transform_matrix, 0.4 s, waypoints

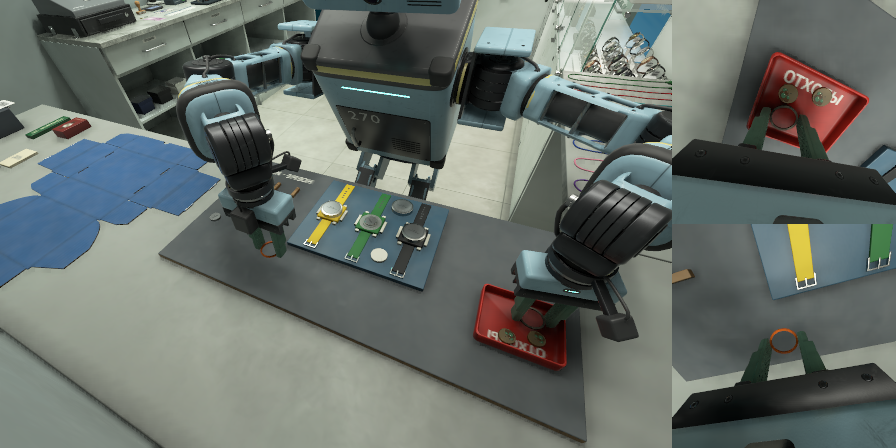R 605 -31 69, 1 0 -100, 0 100 0, 37. L 530 412 32, 0 0 -100, 21 -98 0, 38. Base. Camera 869 262 493, -61 -35 -71, -45 89 -5
right matrix: -1.000 -0.001 0.009 0.605 -0.001 1.000 0.000 -0.031 -0.009 0.000 -1.000 0.069; gripper: 0.037
left matrix: 0.979 0.205 -0.004 0.530 0.205 -0.979 0.000 0.412 -0.004 -0.001 -1.000 0.032; gripper: 0.038
base: 0.000 0.000 0.000

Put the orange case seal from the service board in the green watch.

right matrix: -1.000 0.000 0.001 0.530 0.000 1.000 0.006 0.031 -0.001 0.006 -1.000 0.078; gripper: 0.035
left matrix: 0.979 0.206 -0.003 0.530 0.206 -0.979 0.000 0.412 -0.003 -0.001 -1.000 0.028; gripper: 0.043
